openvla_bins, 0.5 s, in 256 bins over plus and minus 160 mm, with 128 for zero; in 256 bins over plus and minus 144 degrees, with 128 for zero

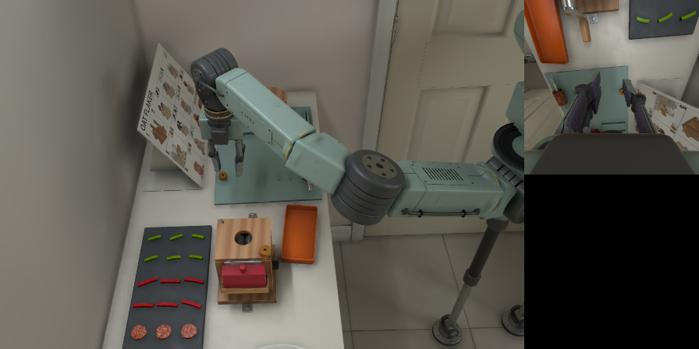R -75 -24 1166, 5 69 72, -100 -2 9, 36. Camera 1728, -5 -69 -73

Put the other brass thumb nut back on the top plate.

110 123 209 126 102 101 78
